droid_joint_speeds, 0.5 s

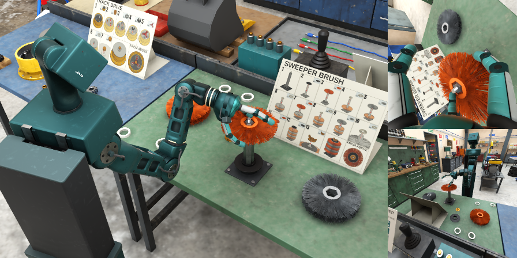R joints 18 33 119 -71 -89 -143, 444 -321 253, 11 -67 -73, 15 74 -66, 134, tips 0 -84 152, 50 29 157, -73 42 150. Torso joints 611. Base. Camera -597 -607 1217, 68 32 -66, 36 -93 -7

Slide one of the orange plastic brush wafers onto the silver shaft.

[0.00, -0.37, -0.19, -0.03, 0.18, 0.53, 0.19, 0.000, 0.000, 0.000, 0.000, 0.000, 0.000, 0.000, 0.000, 0.000, 0.000, 0.000, 0.000, 0.000]
